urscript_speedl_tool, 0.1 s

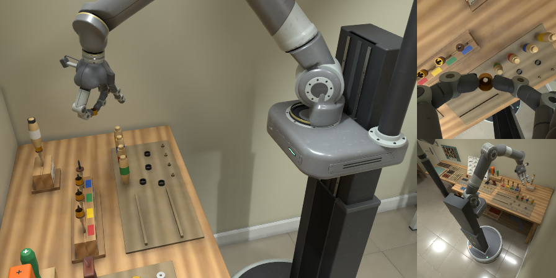R -339 567 1039, -16 98 8, 36 -2 93, 17, tips 0 -22 158, 30 105 171, 0 18 160, -30 110 169. Base. Camera 1721, 1 54 84, 100 -1 0

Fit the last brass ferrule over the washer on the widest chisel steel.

speedl(in_tool([0.003, -0.175, 0.121, -0.02, -0.04, 0.32]), a=5)
rq_move(251)
set_thumb([0.000, 0.000, 0.000])
set_index([0.000, 0.000, 0.000])
set_middle([0.000, 0.000, 0.000])
set_ring([0.000, 0.000, 0.000])
set_base([0.000, 0.000, 0.00])
